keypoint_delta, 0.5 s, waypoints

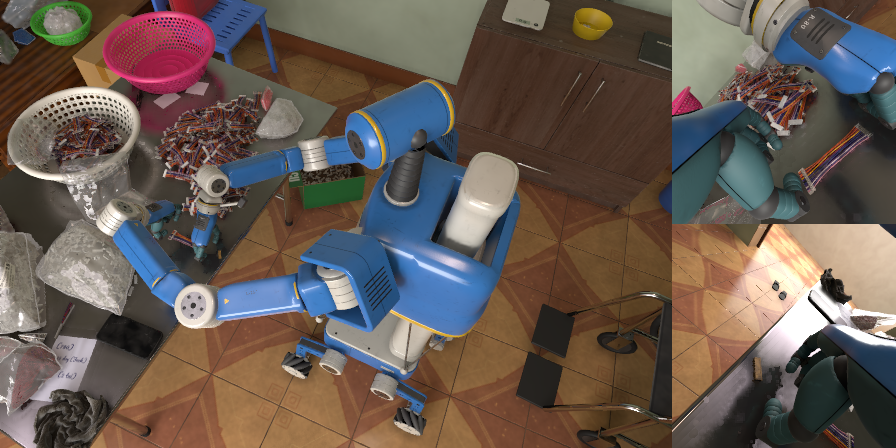R -320 1194 648, -1 100 -3, -39 -3 -92, 24, tips 18 19 108, 17 73 108, 6 44 74. L -430 1150 696, 1 100 3, -46 4 -89, 20, tips 17 -22 106, 17 -72 108, 6 -43 74. Base. Camera 1947, 4 85 53, 100 -4 0

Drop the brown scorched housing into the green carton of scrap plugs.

R517489491486500499519500501t499501499i500500500m500500500 L500500500t500500500i500500500m500500500 B500500500
